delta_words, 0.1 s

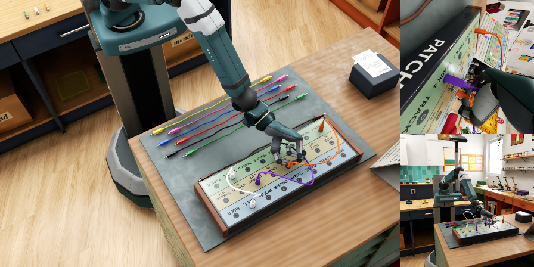R 185 1055 622, 7 53 -84, 100 0 8, 1, tips 18 35 107, 18 56 109, 6 45 63. Base. Camera 1147, -6 81 58, 100 7 0

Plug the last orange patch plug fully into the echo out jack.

R down 2 away 1 close 1t500506497i501494497m500500500 B500500500
